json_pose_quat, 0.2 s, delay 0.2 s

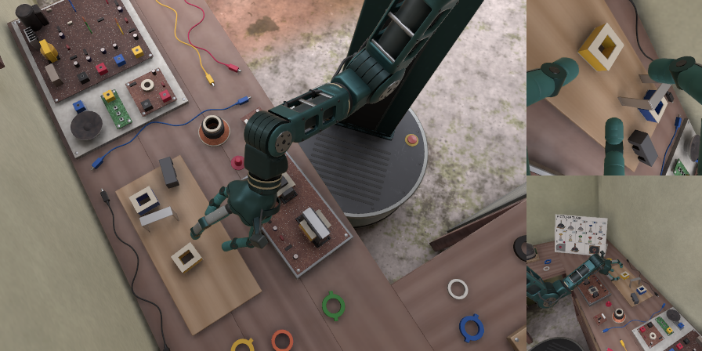R 529 -268 101, 55 -54 -64, -38 -84 39, 67, tips 0 -42 153, 35 20 152, -37 21 153. Base. Camera 652 -122 933, -30 -10 -95, -31 95 0
{"arm": {"position": [0.529, -0.268, 0.101], "rotation": [0.258, 0.899, -0.112, 0.337], "gripper": 0.067, "thumb": [0.000, -0.042, 0.153], "index": [0.035, 0.020, 0.152], "middle": [-0.037, 0.021, 0.153]}, "base": [0.000, 0.000, 0.000]}

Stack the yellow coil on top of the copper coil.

{"arm": {"position": [0.559, -0.291, 0.095], "rotation": [0.228, 0.902, -0.033, 0.364], "thumb": [0.000, -0.043, 0.153], "middle": [-0.037, 0.022, 0.153]}}
